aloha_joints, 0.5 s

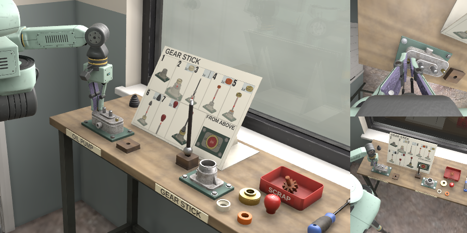R joints -90 98 75 128 75 97 112, 556 152 76, 0 0 -100, 47 -88 0, 6. Torso joints 592. Base. Camera -100 -1219 700, 53 75 -40, 82 -56 5
[-1.568, 1.705, 1.305, 2.232, 1.301, 1.690, 1.948, 0.05, 0.592, 0.000, 0.000, 0.000]

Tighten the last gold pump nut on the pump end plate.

[-1.559, 1.670, 1.284, 2.234, 1.316, 1.732, 2.861, 0.18, 0.591, 0.000, 0.000, 0.000]
